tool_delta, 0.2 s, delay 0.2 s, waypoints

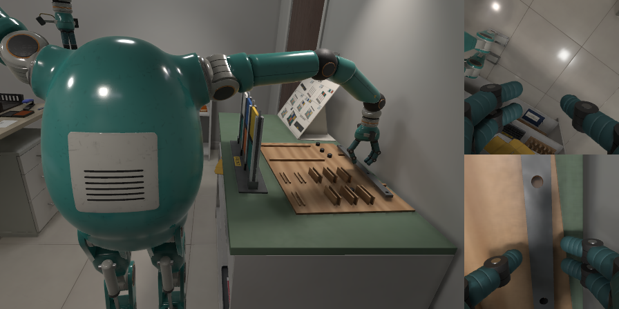R 540 433 1009, 5 100 1, 100 -6 2, 36, tips 0 -27 145, 12 26 147, -12 26 147. L -586 123 1082, -1 100 0, -58 0 81, 35, tips 0 27 145, 12 -26 147, -12 -26 147. Base. Camera 482, 3 40 92, 100 -6 0

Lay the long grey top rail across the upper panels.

R500497518501500500491t500504500i500495500m500495500 L499500500499502500501t500500500i500499500m500500500 B500500500
